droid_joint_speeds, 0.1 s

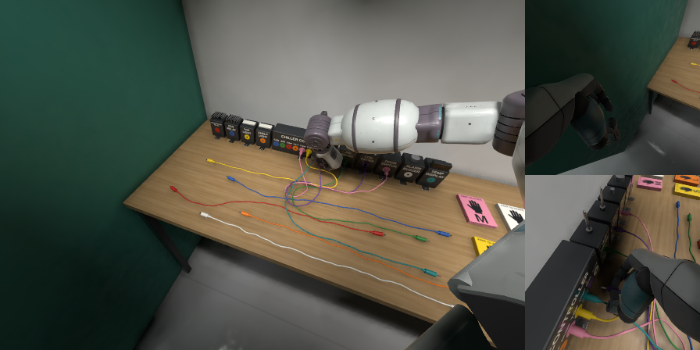R joints 97 70 -101 102 -121 81 8, 643 -546 36, 52 -3 -85, -67 -63 -39, 0, tips 23 45 133, 27 72 136, 9 56 79. L joints 115 87 -68 124 88 -87 51, 538 417 440, -14 -17 -98, -97 -19 17, 6, tips 24 -39 133, 26 -78 135, 9 -54 93. Torso joints 490. Base. Head -27 47. Camera 181 -36 655, 61 -31 -73, -45 -89 0

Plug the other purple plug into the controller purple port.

[0.00, -0.08, 0.03, -0.18, 0.13, 0.06, 0.07, 1.00, 0.000, 0.000, 0.000, 0.000, 0.000, 0.000, 0.000, 0.000, 0.000, 0.00, -0.01, 0.00, 0.00, 0.00, 0.00, 0.00, 0.95, 0.000, 0.000, 0.000, 0.000, 0.000, 0.000, 0.000, 0.000, 0.000, 0.000, 0.000, 0.000, 0.00, 0.00, 0.00]
